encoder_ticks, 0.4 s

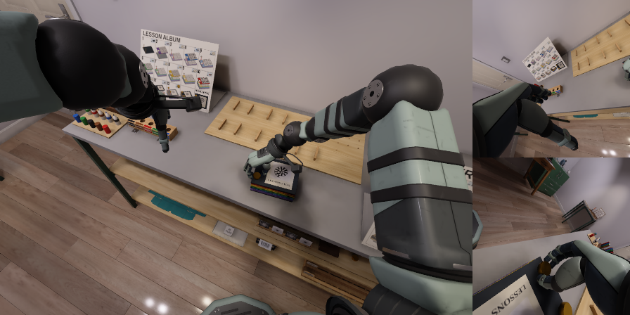R joints 120 17 1 91 -31 -27 -78, 510 -169 871, -1 0 -100, 20 98 0, 22, tips 12 21 105, 20 57 105, 5 55 105, -9 34 55. L joints 158 13 53 110 53 -19 3, 476 61 1152, 0 0 -100, -100 0 0, 81, tips 13 10 103, 18 -89 104, 3 -89 105, -11 -90 102. Torso joints 729. Base. Camera 129 -17 1457, 62 -13 -77, -21 -98 0
3411,2246,2063,3081,1697,1743,1156,22,12,21,105,20,57,105,5,55,105,-9,34,55,3844,2195,2653,3296,2653,1830,2084,81,13,10,103,18,-89,104,3,-89,105,-11,-90,102,729,0,0,2048

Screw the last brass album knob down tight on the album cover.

3437,2257,2070,3146,1742,1846,1214,4,13,33,101,19,53,104,5,51,103,-9,34,53,3845,2196,2653,3297,2653,1831,2084,81,13,10,103,18,-89,104,3,-89,105,-11,-90,102,729,0,0,2048
